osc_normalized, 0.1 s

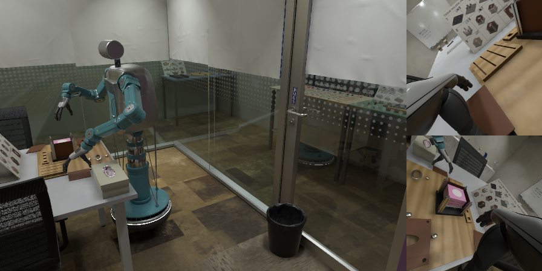R 420 -248 952, 0 0 -100, 71 71 0, 96, tips 15 -20 119, 21 113 120, 4 113 121. L 429 338 790, 0 -7 -100, -100 4 -1, 96, tips 15 19 119, 21 -112 120, 4 -114 120. Base. Camera 530 2005 1517, -45 -82 -34, -87 49 -2

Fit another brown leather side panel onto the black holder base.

[0.000, 0.000, 0.000, 0.000, 0.000, 0.000, -1.00, 0.000, 0.000, 0.000, 0.000, 0.000, 0.000, 0.000, 0.000, 0.000, 0.000, 0.000, 0.000, 0.000, 0.000, 0.000, -1.00, 0.000, 0.024, -0.006, 0.000, -0.014, 0.001, 0.000, -0.016, 0.001, 0.000, 0.000, 0.000]
